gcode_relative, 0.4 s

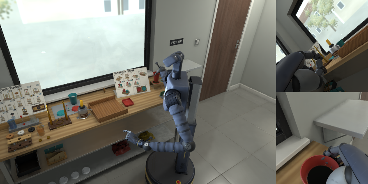R 227 -738 998, 57 -35 -75, -52 -85 0, 67, tips 15 9 125, 21 92 125, 4 91 125, -12 86 121, -28 87 109. L 418 264 862, 67 -33 -66, -56 36 -75, 0, tips 33 -78 94, 28 -110 121, 6 -40 64, -10 -37 59, -22 -38 54. Base. Camera 175 1453 2041, 11 -85 -51, -99 -13 1

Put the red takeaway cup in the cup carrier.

T1 G91 G1 X1.7 Y1.0 Z-13.6 A3.1 B0.0 C0.0 S52.9
T1 M100 (thumb) 1.1 5.3 -0.9
T1 M100 (index) 0.0 -2.6 -0.6
T1 M100 (middle) 0.5 -0.9 -0.6
